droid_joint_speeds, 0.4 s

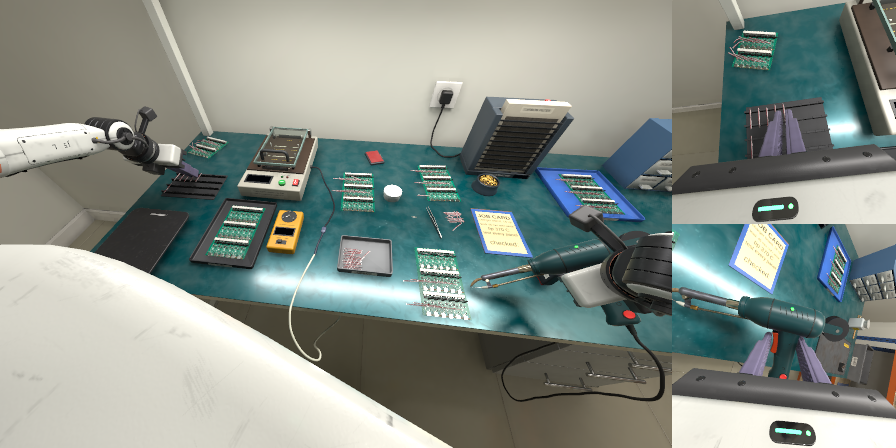R joints 108 46 -125 118 -130 76 -135, 537 -289 117, 57 -32 -76, 42 -68 60, 46. L joints 59 87 -81 69 -85 34 4, 478 714 44, 53 21 -82, 37 -93 0, 7. Torso joints 305. Base. Head 27 50. Camera 139 35 520, 57 29 -76, 45 -89 0

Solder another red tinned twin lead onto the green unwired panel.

[0.00, 0.00, 0.00, -0.01, 0.01, 0.00, -0.01, 0.69, -0.01, -0.06, 0.00, -0.08, 0.04, -0.01, -0.05, 0.93, 0.000, 0.000, 0.000, 0.000, 0.00, 0.00]
